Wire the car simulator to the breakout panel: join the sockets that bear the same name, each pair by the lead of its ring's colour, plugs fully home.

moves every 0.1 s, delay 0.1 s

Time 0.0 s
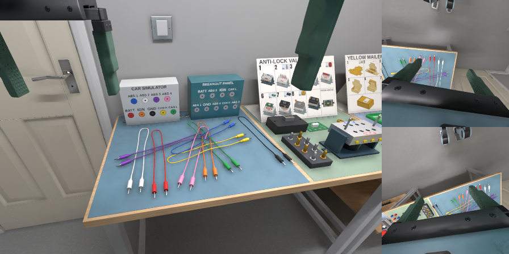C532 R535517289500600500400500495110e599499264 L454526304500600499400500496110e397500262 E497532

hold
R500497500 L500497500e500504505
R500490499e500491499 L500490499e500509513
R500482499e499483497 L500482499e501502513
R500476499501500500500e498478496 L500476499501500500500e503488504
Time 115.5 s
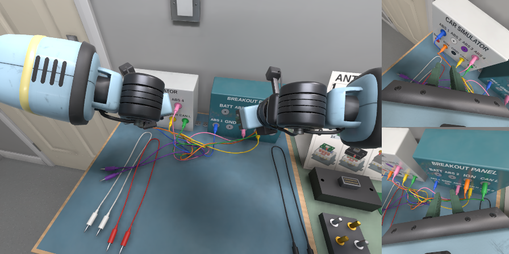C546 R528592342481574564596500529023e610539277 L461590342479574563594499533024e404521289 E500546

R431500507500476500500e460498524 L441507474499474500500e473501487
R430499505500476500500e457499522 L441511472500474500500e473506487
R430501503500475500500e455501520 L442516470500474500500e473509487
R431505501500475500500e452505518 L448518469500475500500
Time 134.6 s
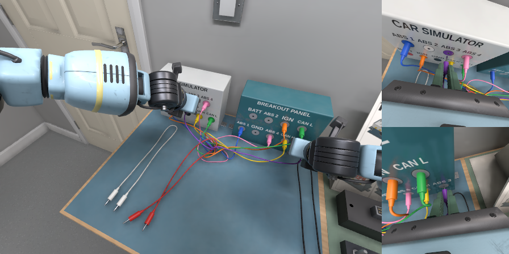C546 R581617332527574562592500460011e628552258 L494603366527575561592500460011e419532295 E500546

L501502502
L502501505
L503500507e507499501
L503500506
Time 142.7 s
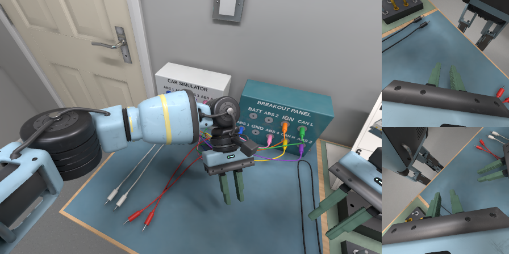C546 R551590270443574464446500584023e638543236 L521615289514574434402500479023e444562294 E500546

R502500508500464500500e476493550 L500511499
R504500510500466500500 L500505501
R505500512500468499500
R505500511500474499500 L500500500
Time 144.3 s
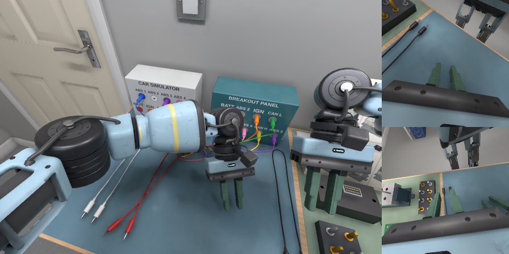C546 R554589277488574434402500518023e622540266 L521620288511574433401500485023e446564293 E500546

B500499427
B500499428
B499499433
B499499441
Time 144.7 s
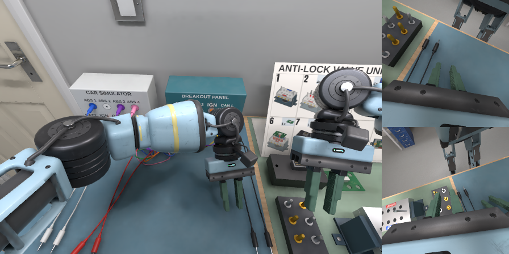C546 R554589277488574434402500518023e620540269 L521620288511574433401500485023e444564292 E500546

B500499452
B500499465
B500500480
hold
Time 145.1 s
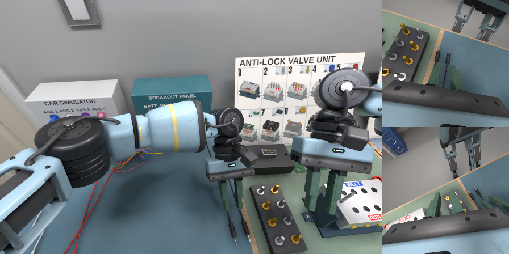C546 R553589277488574434402500518023e621540267 L521620288510574434401500485023e445564293 E500546

R499500500
hold
hold
hold
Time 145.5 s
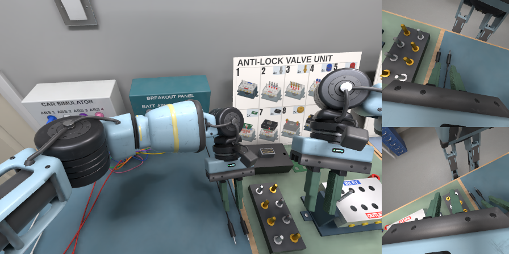C546 R553589277488574434402500517023e622540266 L521620288511574434401500485023e446564293 E500546

hold
L500501497
L499504493
L499507489
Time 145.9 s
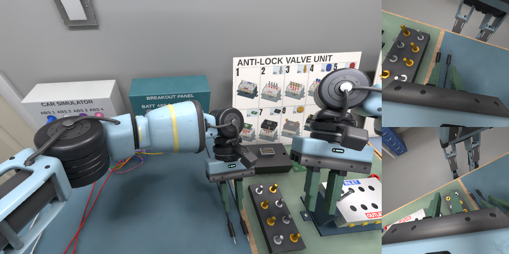C546 R553589277488574434402500517023e622540266 L521620287511574434401500485023e446564293 E500546

L498510486
L498513484
L499515484
L499513487
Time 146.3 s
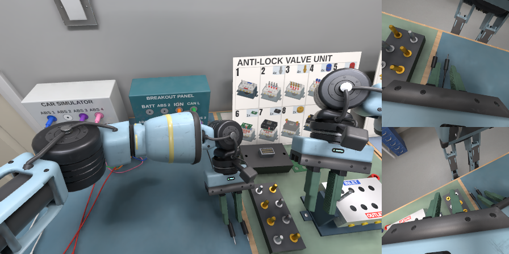C546 R553589277488574434402500517023e622540266 L521625281511574434401500485023e444567293 E500546

L499511491
L500508496
L500505499
L500503500
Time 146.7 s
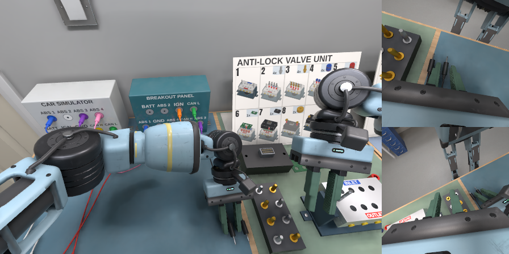C546 R553589277488574434402500517023e622540266 L520629277511574433401500485023e443570292 E500546

L500503500500500500477
hold
hold
hold
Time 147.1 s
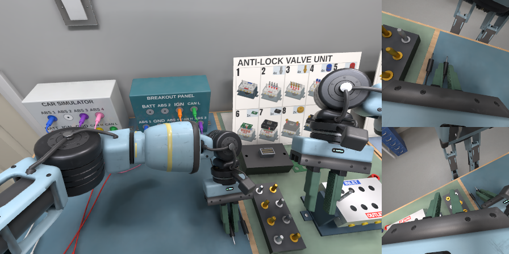C546 R554589277488574434402500518023e622540266 L520629278510574433401500485011e443570292 E500546

hold
hold
R496500492500497500500 L499498501
R489500483500493500500 L494491502
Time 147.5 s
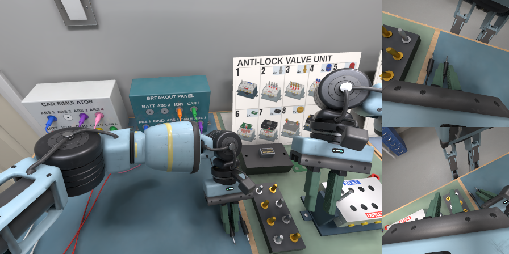C546 R553589277489574434401500517023e622540266 L520629278510574433401500485011e443570292 E500546

R479501477500491500500 L479480504
R470504478500490500500 L462473507
R464513496500490500500e467503531 L449470510e449479505
R462524518500490500500e455508538 L443471511e445479500
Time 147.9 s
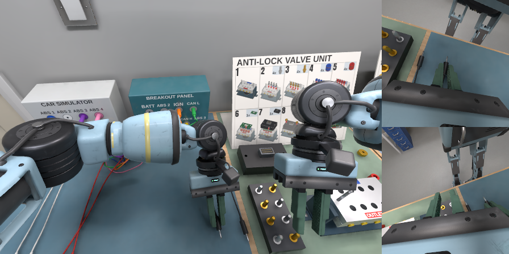C546 R543591268498574433400500503023e617541272 L508620280511574434401501484011e432566294 E500546

R463537539500489500500e446517539 L440477511e446483495
R467547549500490500500e443525534 L443484510e451487491
R478548538500493500500e457526521 L457493508
R490542521500495500500e474521510 L473498505
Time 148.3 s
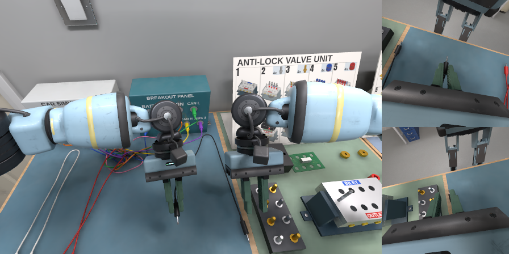C546 R528607284508574433401500488023e595547287 L484611284511574434401501484011e410559293 E500546

R498531508 L488499502
R500519503
R501509501 L500500500
L500501500
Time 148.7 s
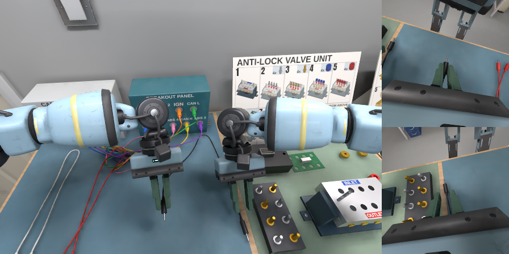C546 R526619287510574433401500485023e587555290 L479611285511574433401500485011e403558291 E500546

hold
hold
R500502496
R501505492
R502511488
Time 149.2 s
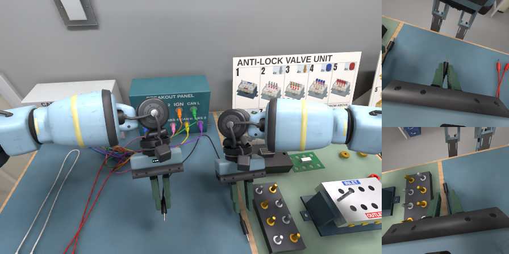C546 R526619287510574434401500485023e587555290 L479611285511574433401500485011e404558291 E500546

R503515486
R502517487
R501516490
R501512495
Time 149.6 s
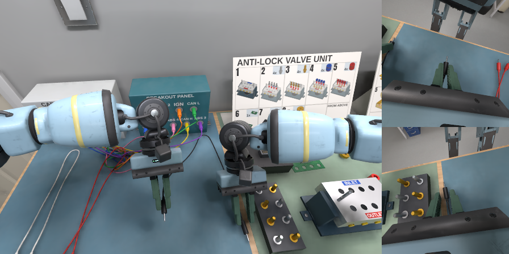C546 R527625282510574434401500485023e589558289 L479611285511574433401500485011e404558291 E500546

R501507499501499500500
R500503500
R500502500500500500500
R500502500500500500477
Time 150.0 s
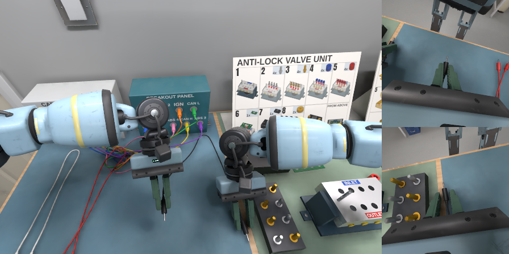C546 R528628280511574434401500484023e589560289 L479611286511574433401500485011e404558291 E500546

R500502500500500500500
hold
hold
hold
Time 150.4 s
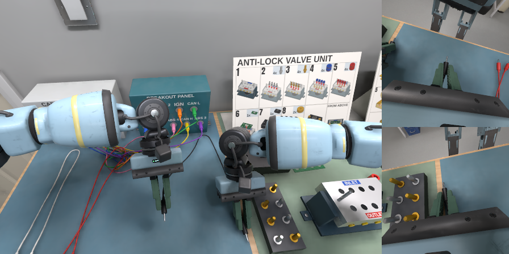C546 R527628280510574434401499485011e589560289 L479611285511574433401500485011e404558291 E500546

hold
R502497500 L500495500
R501490499500502499500 L499489500501498500500
R497476496500508500500 L495480500501491500500
R493465492500515500500e520480494 L489471501500483500500
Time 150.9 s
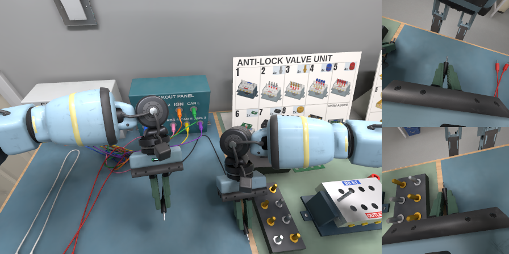C546 R527627280510574434401500486011e590559288 L479609285511574434401500483011e403557291 E500546

R489456490500524500500e527476490 L480464504499473500500
R484452489500531500500e532477485 L473459507499467500500
R478450489500535501500e531478483 L465458512500463500500
R474450491500537501500e526477483 L459458516500462499500
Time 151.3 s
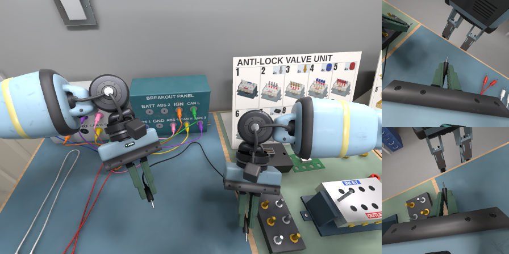C546 R523609276488575435402500519011e601550284 L471594287534574442414500449011e384549282 E500546

R471451497499537500500e519476486 L454459520499463499500
R468453504499537501500e513476489 L451460524499463500500
R466462512500537501500e506476493 L451469528500463500500
R466472520500536500500e499477498 L452477531500462500500
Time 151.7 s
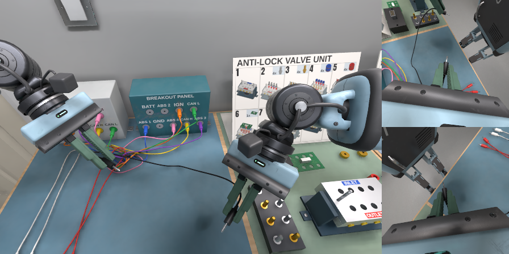C546 R509586276452574454431500573011e610537277 L449575298562574474462500408011e359541255 E500546

R465483528500536500500e493475502 L451486533500462500500
R464494534499537501500e484475506 L450495534500463500500
R464497540500537501500e477467508 L451498535500463500500
R466500543500535500500e466459509 L454501533499464501500
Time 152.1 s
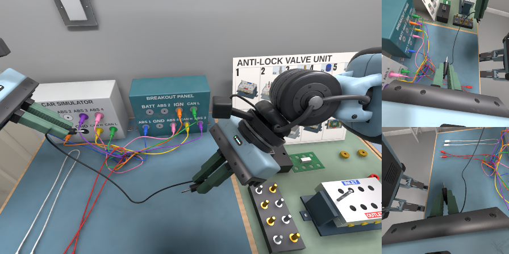C546 R493579288435574485479501598011e603525280 L428570312566574512518500402011e352541239 E500546

R470500542501531500500e459453506 L463500529500468501500
R475503540501527500500e456458504 L472501525500472500500
R478503538501525500500e455466503 L478499522500475500500
R481508537500525499500e462486508 L482499521500476500500
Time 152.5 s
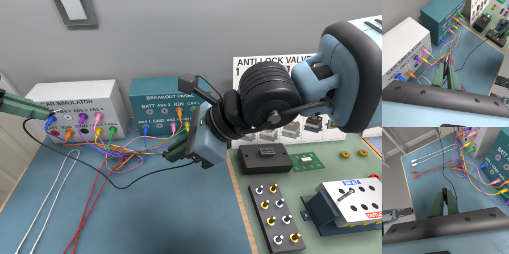C546 R482579303434574512518500598011e590511282 L415570323556575537556499417011e351541234 E500546

R483515536500524499500e471511515 L486501519500476500500
R485518537501524500500e475523518 L489501518500476500500
R486525539501527500500e471529519 L492502519500473501500
R487534540501532500500e462533519 L494505520500468501500
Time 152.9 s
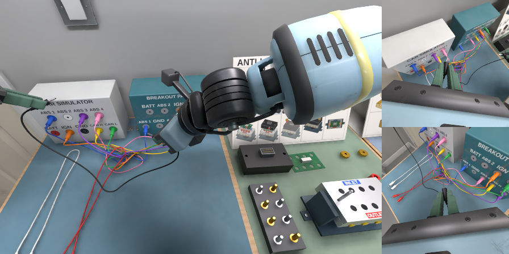C546 R474585319442574533551501586011e576512287 L408570332539575554582499442011e351541234 E500546

R490542538501536500500e457540518 L496517518499464500500
R494544534501537500500 L498530515500464499500
R497545529501536499500e454539508 L499542509500470500500
R499542525501534499500e452536503 L499549504501479500500
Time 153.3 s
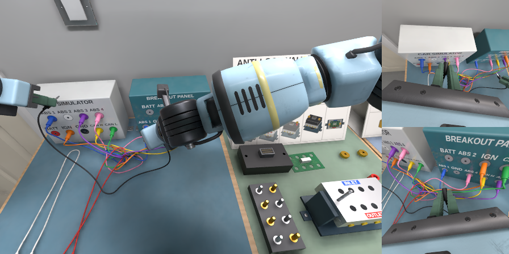C546 R469601334465574557586501551011e559528295 L406577339508576565599500489011e354541243 E500546

R499534521501528499500e460530499 L499554501501488500500
R499523519500520499500 L500554500
R500512517500511500500 L500551500
R500506514500504500500 L500549501
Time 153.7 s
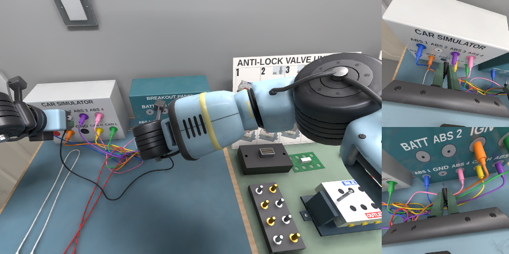C546 R468615344491574566599500513011e543541295 L406600340494575566600500509011e356547249 E500546

R500501511 L500539503
R499500507 L500526505e504506508
L499513505
R500500501 L499503504
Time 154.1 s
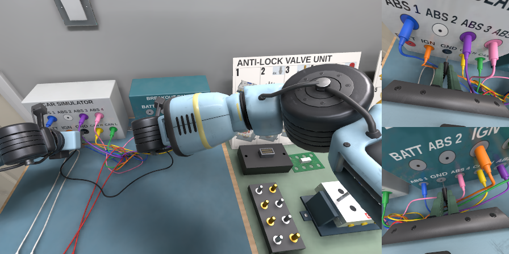C546 R468616349494574566600500509011e541543294 L406617341494575566600500509011e358552252 E500546

L500500502
hold
hold
hold
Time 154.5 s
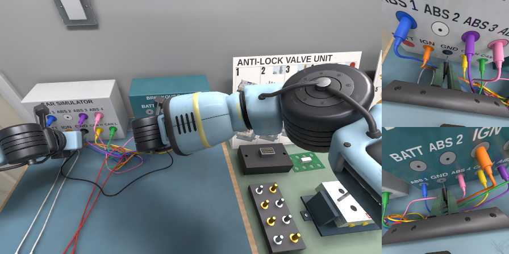C546 R468616349494574567600500509011e541543294 L406617342494575566600500509011e358552253 E500546

R500500501 L500499502
R499500501 L499499503
R498500501 L499499504
R498500502 L499499505500499500500
R498500505 L499499507
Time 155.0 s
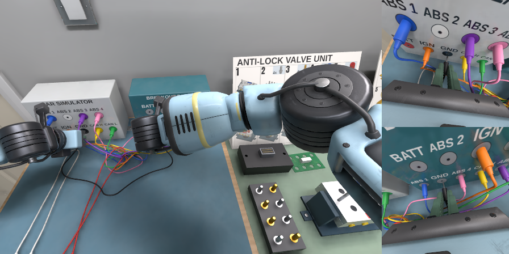C546 R468616349494574567600500509011e540543294 L405617344494575566600500509011e359552254 E500546

R498500508 L499500508
R499500506 L500500506
hold
hold
